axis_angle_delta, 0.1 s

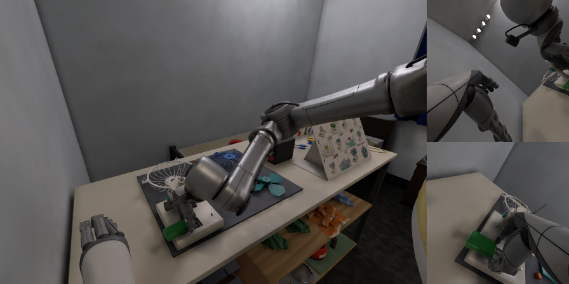R 564 38 64, -1 1 -100, 95 -32 -1, 27, tips 13 17 134, 16 71 136, 7 49 68, -11 46 60. L 544 257 157, 81 -3 -59, -56 28 -78, 104, tips 9 10 133, 25 -112 135, 7 -113 135, -11 -113 131. Base. Camera 210 315 507, 60 -70 -39, -76 -65 -1

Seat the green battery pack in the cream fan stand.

right position: -1.1 -0.9 1.7; gripper: 3.1; thumb: 0.0 -0.1 0.0; index: 0.0 0.8 0.0; middle: 0.0 -0.1 0.6; ring: 0.0 -0.2 0.6
left position: 0.0 0.0 0.0; rotation: 1.00 0.05 0.03 0.1; middle: 0.0 0.0 0.0
base: 0.0 0.0 0.0
